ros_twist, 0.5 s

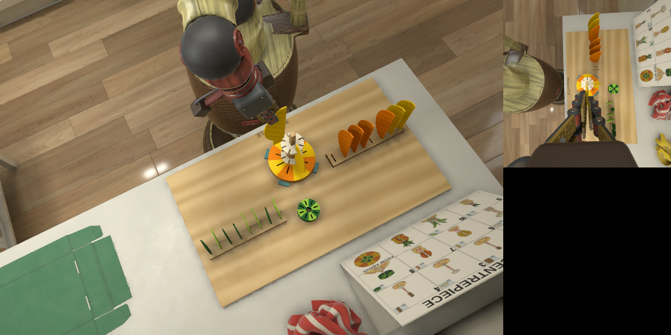R 425 52 341, -10 26 -96, 95 33 -1, 1. Camera 780 29 1028, -34 -4 -94, 12 99 -8

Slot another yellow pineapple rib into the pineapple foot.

twist: {linear: {x: 0.000, y: 0.001, z: -0.044}, angular: {x: 0.00, y: 0.00, z: 0.01}}
gripper: {position: 0.000}
